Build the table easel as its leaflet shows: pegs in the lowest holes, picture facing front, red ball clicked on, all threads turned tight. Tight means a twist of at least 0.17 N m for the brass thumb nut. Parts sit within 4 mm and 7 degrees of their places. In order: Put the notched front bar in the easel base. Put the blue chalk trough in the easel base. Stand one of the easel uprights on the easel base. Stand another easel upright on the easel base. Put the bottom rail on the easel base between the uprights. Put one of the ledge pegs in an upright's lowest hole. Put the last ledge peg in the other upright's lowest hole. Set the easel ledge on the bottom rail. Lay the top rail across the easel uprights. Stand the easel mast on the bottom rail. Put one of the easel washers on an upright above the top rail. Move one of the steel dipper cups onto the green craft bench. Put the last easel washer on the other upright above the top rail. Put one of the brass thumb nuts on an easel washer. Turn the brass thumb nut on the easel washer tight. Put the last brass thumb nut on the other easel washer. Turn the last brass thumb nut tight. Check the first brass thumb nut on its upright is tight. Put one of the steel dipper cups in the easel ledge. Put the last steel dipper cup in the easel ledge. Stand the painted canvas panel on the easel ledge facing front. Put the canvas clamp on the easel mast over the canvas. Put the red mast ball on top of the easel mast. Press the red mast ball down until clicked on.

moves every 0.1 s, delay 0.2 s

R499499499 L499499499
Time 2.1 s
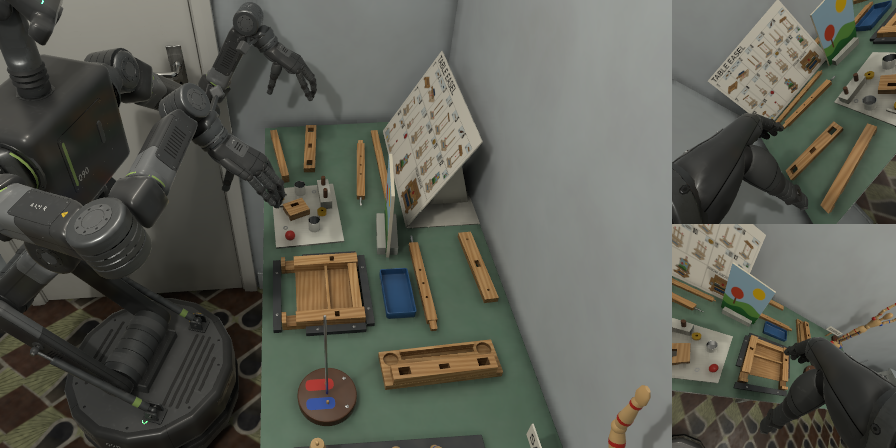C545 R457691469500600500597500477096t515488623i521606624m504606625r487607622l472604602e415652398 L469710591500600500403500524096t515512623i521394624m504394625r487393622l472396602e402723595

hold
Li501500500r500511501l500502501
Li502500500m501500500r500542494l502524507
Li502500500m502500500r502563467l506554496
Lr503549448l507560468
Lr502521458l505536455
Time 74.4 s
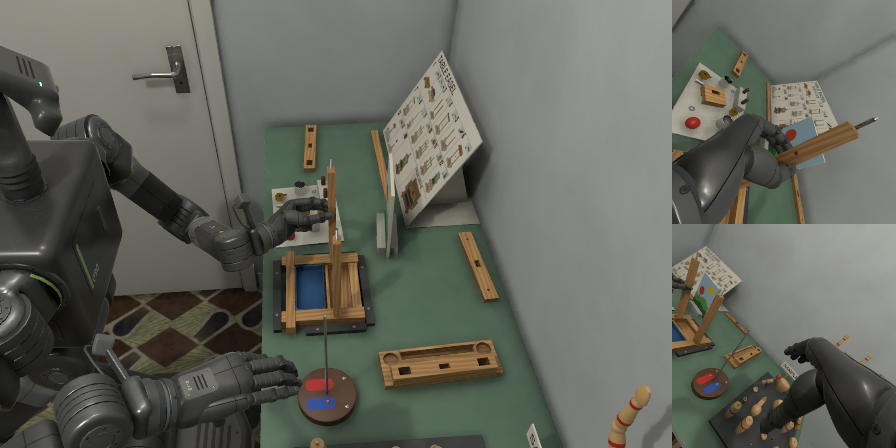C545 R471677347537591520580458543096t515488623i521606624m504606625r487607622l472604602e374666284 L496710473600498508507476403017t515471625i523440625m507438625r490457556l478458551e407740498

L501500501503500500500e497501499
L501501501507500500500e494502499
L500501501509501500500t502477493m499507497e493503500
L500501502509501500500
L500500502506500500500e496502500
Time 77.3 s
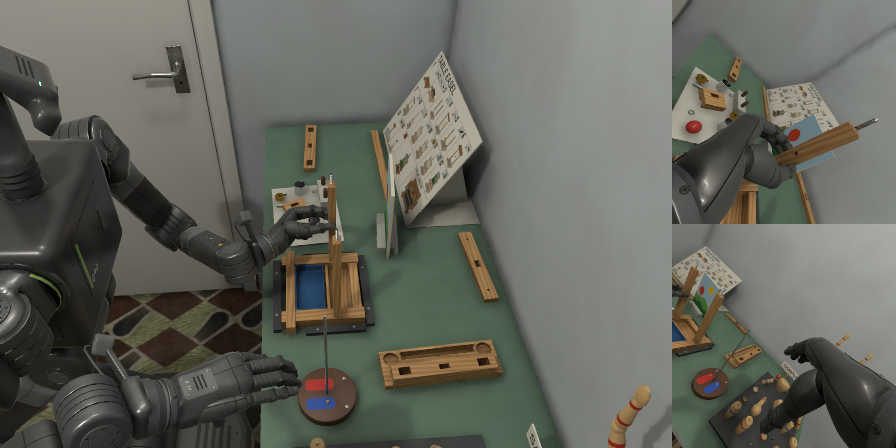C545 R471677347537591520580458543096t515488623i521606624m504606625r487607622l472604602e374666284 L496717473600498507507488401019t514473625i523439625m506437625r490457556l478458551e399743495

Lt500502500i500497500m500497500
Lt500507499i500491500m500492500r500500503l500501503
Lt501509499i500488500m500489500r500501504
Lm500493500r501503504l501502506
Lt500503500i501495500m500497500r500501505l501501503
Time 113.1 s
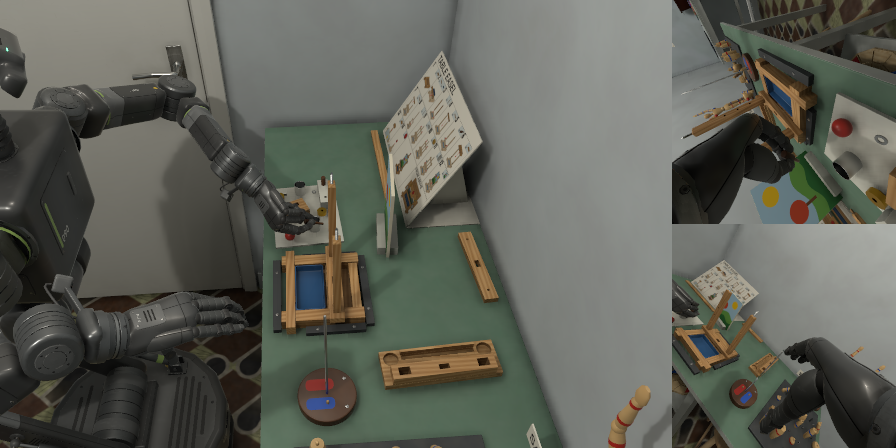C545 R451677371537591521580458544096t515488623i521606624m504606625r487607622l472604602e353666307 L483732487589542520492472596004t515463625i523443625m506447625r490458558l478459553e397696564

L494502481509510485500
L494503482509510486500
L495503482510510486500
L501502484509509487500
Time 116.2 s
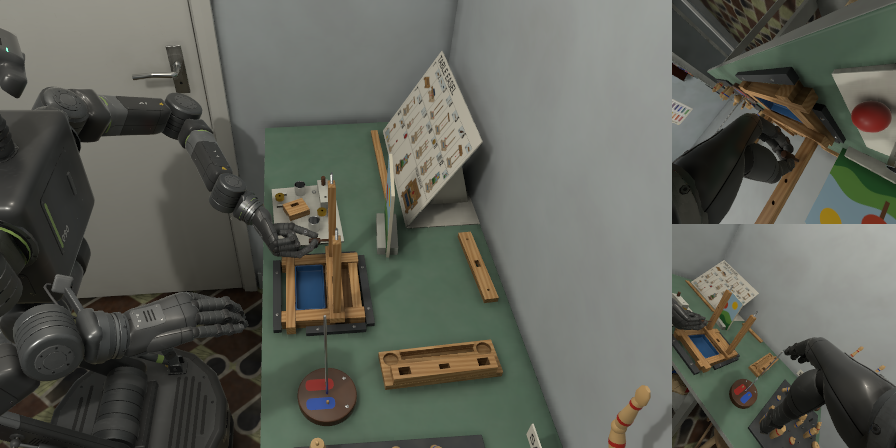C545 R451677371537591521580458544096t515488623i521606624m504606625r487607622l472604602e353666307 L486732473600504502500450587004t515463625i523443625m506447625r490458558l478459553e400705557

L507499501
L507500501
L507500501
L507500501499500500500
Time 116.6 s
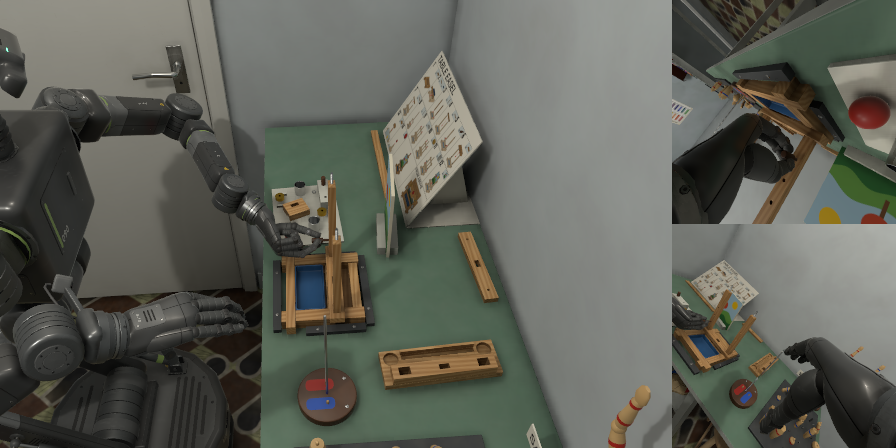C545 R451677371537591521580458544096t515488623i521606624m504606625r487607622l472604602e353666307 L488732473600503502500450587004t515463625i523443625m506447625r490458558l478459553e400705557

L507499501
hold
hold
L500500501
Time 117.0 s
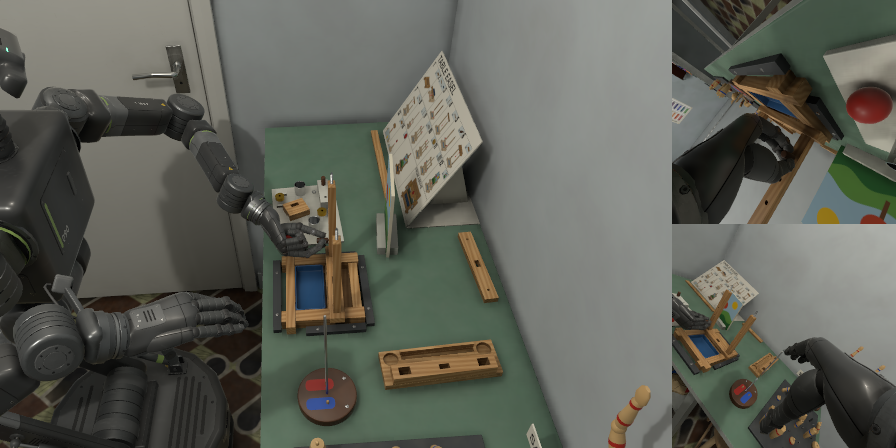C545 R451677371537591521580458544096t515488623i521606624m504606625r487607622l472604602e353666307 L491732473600503502500451587004t515463625i523443625m506447625r490458558l478459553e401705556

hold
hold
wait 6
Li500503499m500501499
Lt500498500i500501500m500501500
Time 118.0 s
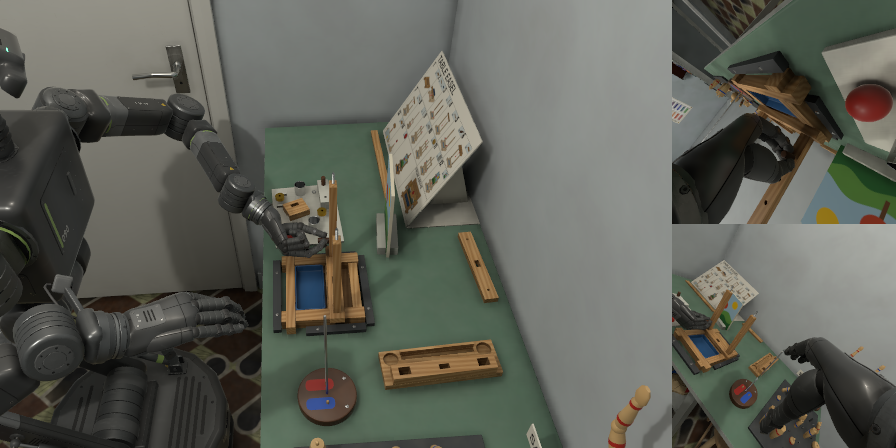C545 R451677371537591521580458544096t515488623i521606624m504606625r487607622l472604602e353666307 L492732473600503502500451587004t515463625i523443625m506447625r490458558l478459553e402705556

Lt500501500i500499500m500499500
Lt500501500m500499500
Lt500502500i500498500m500498500
Lt500503500i500497500m500497500
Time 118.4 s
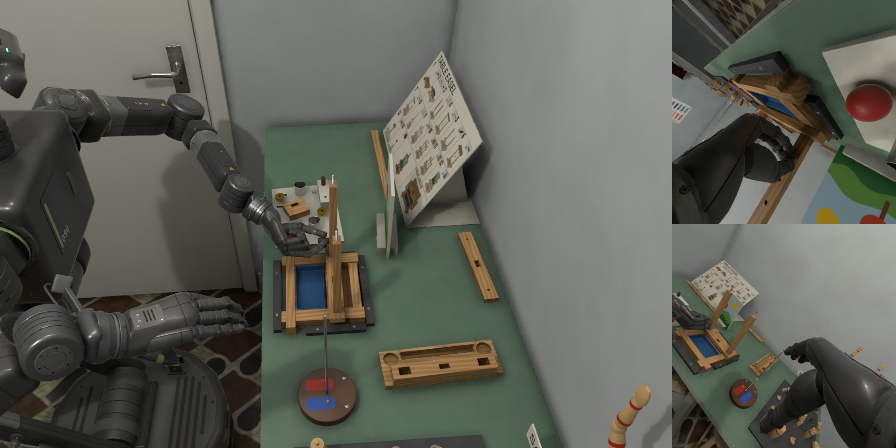C545 R451677371537591521580458544096t515488623i521606624m504606625r487607622l472604602e353666307 L492732473600503502500451587005t515464625i524442625m506446625r490458558l478459553e402705556

Lt500505500i500495500m500493500r500500501l500500501
Lt500506500i500494500m500490500r500500502l501501503
Li500496500l501501504
Lm500496500r500500502l500500503
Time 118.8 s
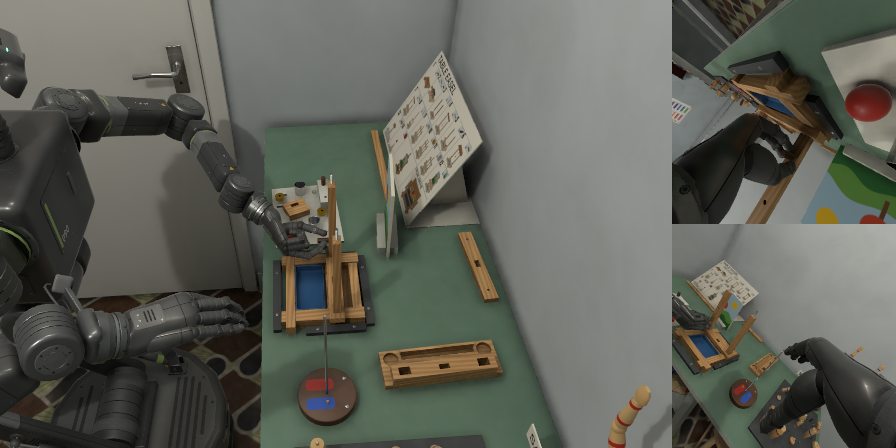C545 R451677371537591521580458544096t515488623i521606624m504606625r487607622l472604602e353666307 L492732473600503502500451587014t515468625i524437625m506440625r490458559l478459553e402705556

Lr500500502l500500503
Lr500500502
Lr500500502
Lr500500502
L499499501l501501501
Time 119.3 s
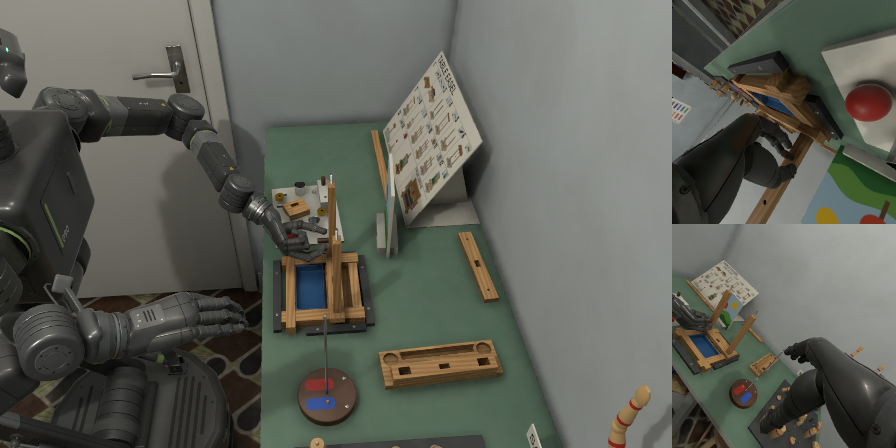C545 R451677371537591521580458544096t515488623i521606624m504606625r487607622l472604602e353666307 L492732473600503502500451587022t515472625i524434625m507435625r490458563l478460558e402705556

L488496501
L477492502r500501501
L474490507497497504500l500500501
L481491515494494509500r500501501e491488514
L492494520492492512500r500501501e495484513
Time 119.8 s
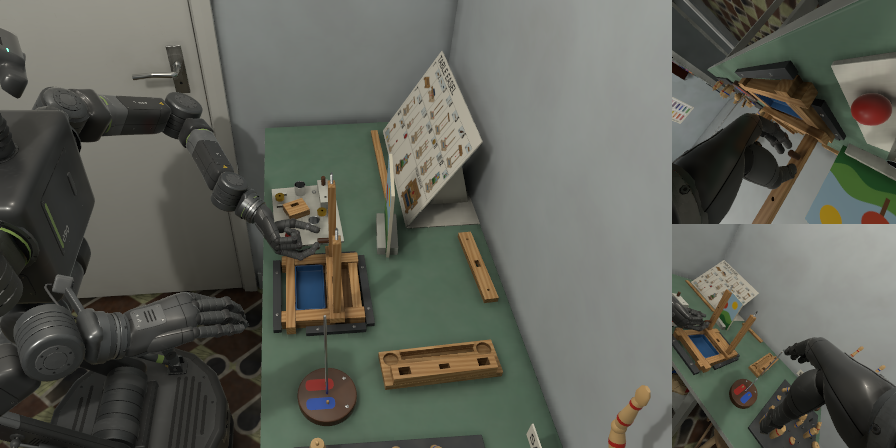C545 R451677371537591521580458544096t515488623i521606624m504606625r487607622l472604602e353666307 L486731473600504502500451587022t515472625i524434625m507435625r490459565l479461559e400705557

L500497524491491514500
L504499525490490515500
L505498525490490515500
L506498525490490515500
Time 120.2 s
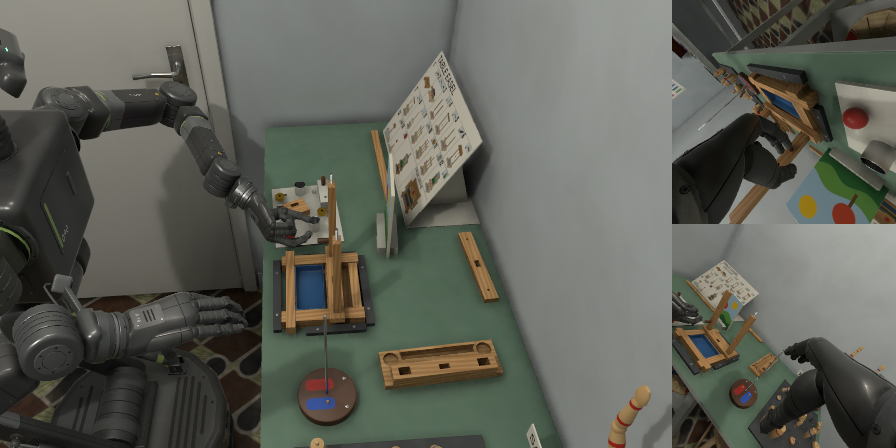C545 R451677371537591521580458544096t515488623i521606624m504606625r487607622l472604602e353666307 L483729481597521511498460592022t515472625i524434625m507435625r490460566l478461560e397700562

L505498525490490515500
L505498525490490514500
L506498525490490514500
L506499526490490515500
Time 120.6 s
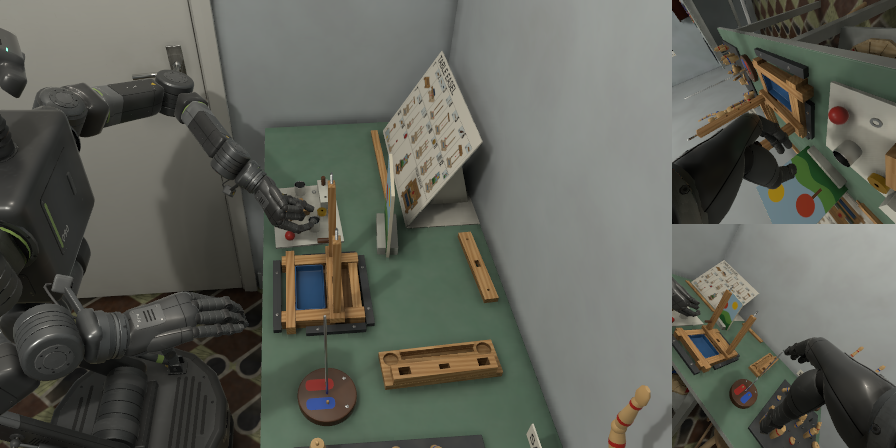C545 R451677371537591521580458544096t515488623i521606624m504606625r487607622l472604602e353666307 L484730491589542520492472596022t515472625i524434625m507435625r490460566l478461560e396693566

L506499526490490515500
L506499526490490515500
L506498525490490515500
L505499525490490515500
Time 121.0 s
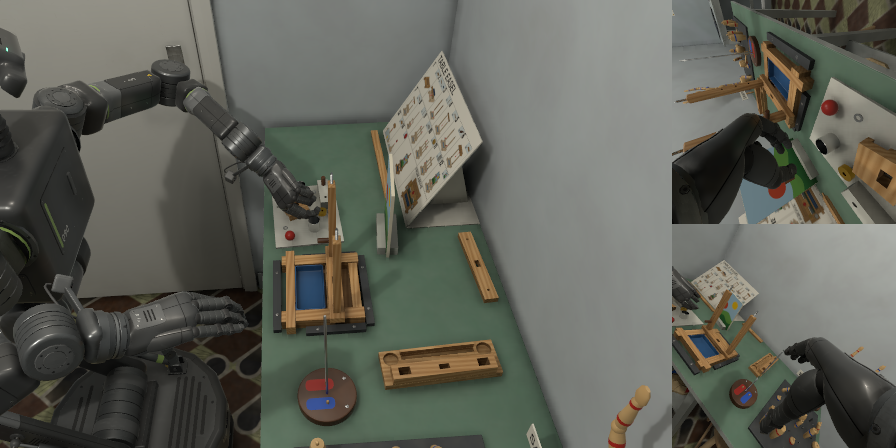C545 R451677372537591521580458544096t515488623i521606624m504606625r487607622l472604602e353666307 L486730501575561524483483597022t515472625i524434625m507435625r490460566l478461560e395688569

L505499526490490515500
L506499526490490515500
L506499526490490514500
L506499526490490514500
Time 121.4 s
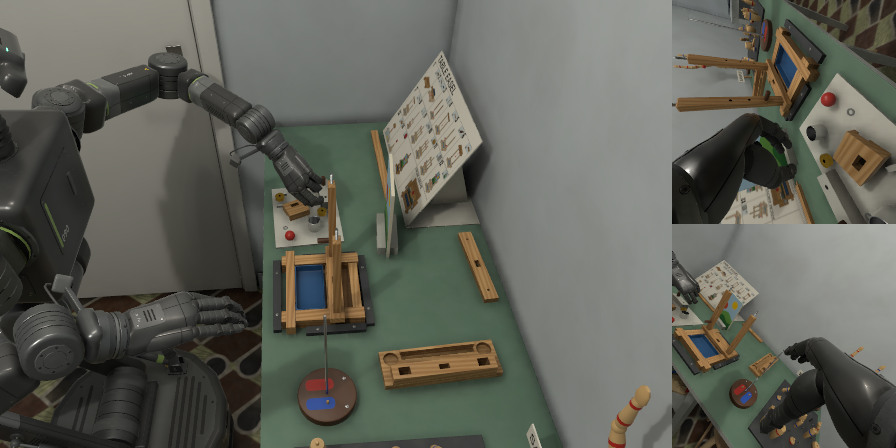C545 R451677372537591521580458544096t515488623i521606624m504606625r487607622l472604602e353666307 L487730511558578524472491596022t515472625i524434625m507435625r490460566l478461560e394683570

L506499526490489515500t500501499m500499500
L506500526490490515500
L507500526490490515500t500501500
L506500526490490515500
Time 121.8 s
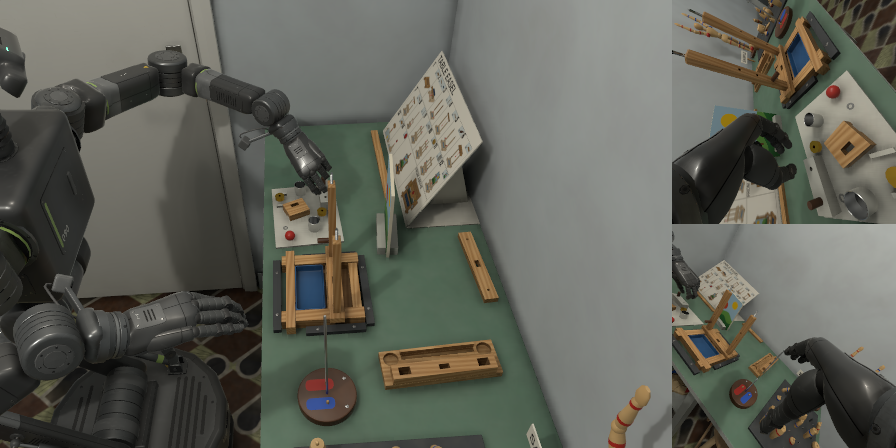C545 R451677372537591521580458544096t515488623i521606624m504606625r487607622l472604602e353666307 L489731521538591519460498592023t515472624i524434625m507434625r490460566l478461560e395682570

L506499526491490515500
L506499527491490514500
L506501526491490514500e513497492
L505509522492492512500
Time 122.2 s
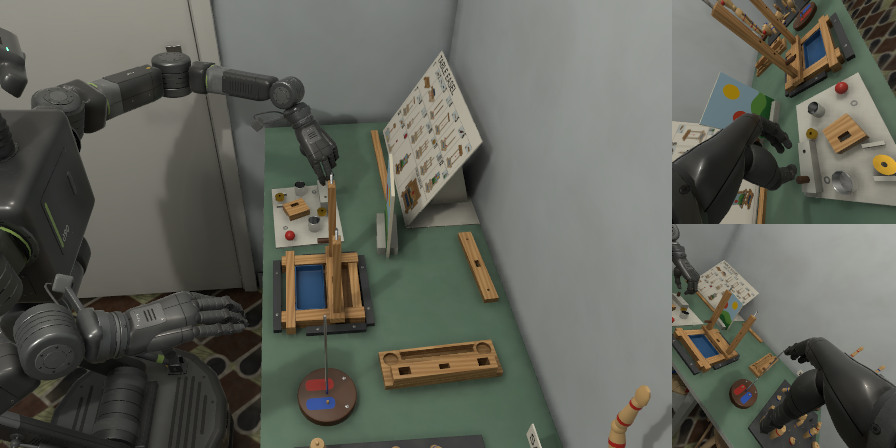C545 R451677372537591521580458544096t515488623i521606624m504606625r487607622l472604602e353666307 L491731531517598510448500586024t515473625i524434625m507434625r490460566l478461560e398682568

L504515517493494509500
L502514510496496505500
L500506504499498502500
hold
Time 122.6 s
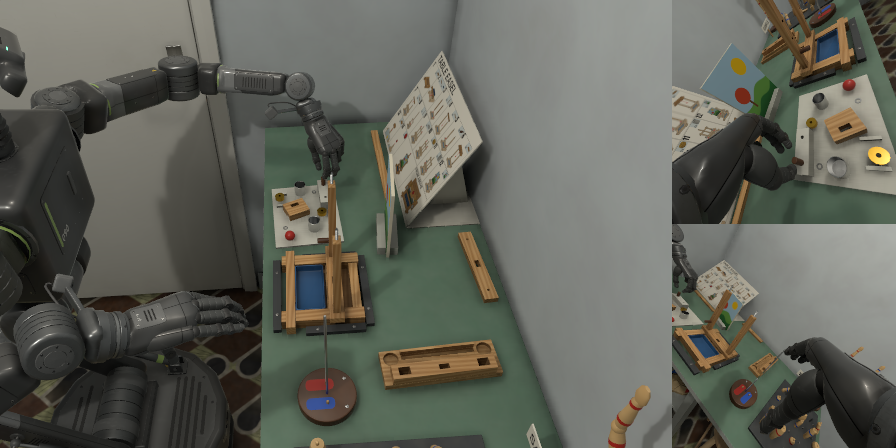C545 R451677372537591521580458544096t515488623i521606624m504606625r487607622l472604602e353665307 L492735539501600500440501580024t515473625i524434625m507434625r490460566l478461560e403682565

hold
hold
L500507500
L500515500
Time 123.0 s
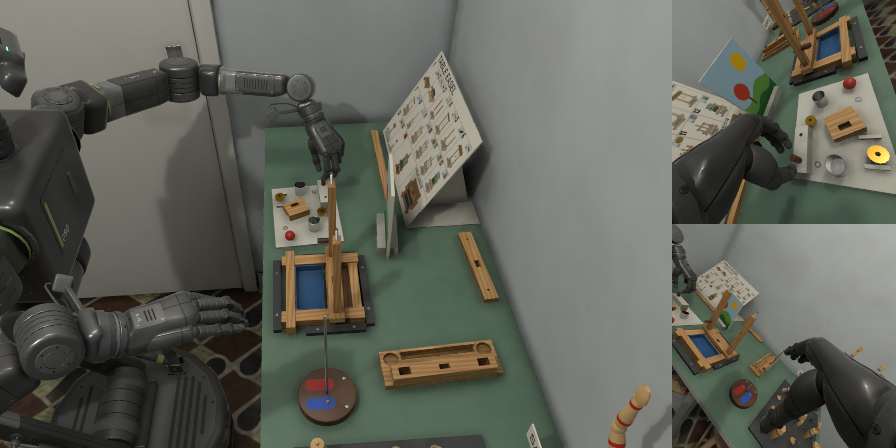C545 R451677372537591521580458544096t515488623i521606624m504606625r487607622l472604602e353665307 L492736539501600500439501579024t515473625i524434625m507434625r490460566l478461560e403683565

L500518499501500501500
L500513499
L500507499
hold
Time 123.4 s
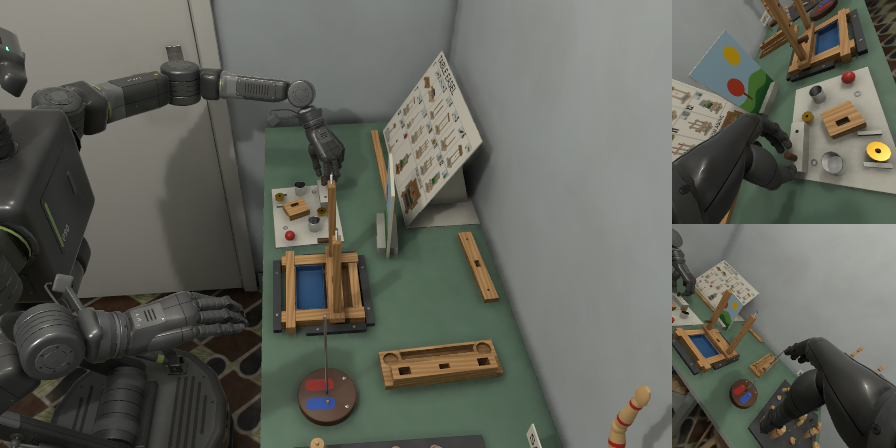C545 R451677372537591521580458544096t515488623i521606624m504606625r487607622l472604602e353665307 L492741539500600500439500579024t515473625i524434625m507434625r490460566l478461560e403685564

hold
Lt500496500i500503500m500503500
Lt500494500i500505500m500505500
Lt500494500i500505500m500505500
Lt500495500i500506500m500505500
